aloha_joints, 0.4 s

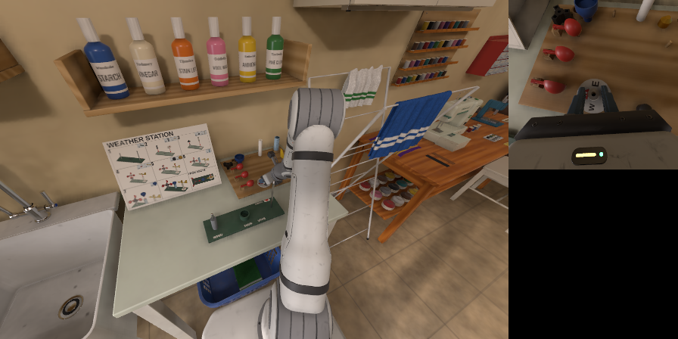R joints 27 32 119 95 27 -133, 603 -166 30, 62 20 -76, 30 -95 0, 29. Torso joints 500. Base. Camera 3 119 660, 71 -27 -65, -36 -93 0
[0.477, 0.566, 2.078, 1.651, 0.476, -2.313, 0.27, 0.500, 0.000, 0.000, 0.000]

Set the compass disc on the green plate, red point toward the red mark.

[0.477, 0.565, 2.078, 1.651, 0.476, -2.313, 0.00, 0.500, 0.000, 0.000, 0.000]
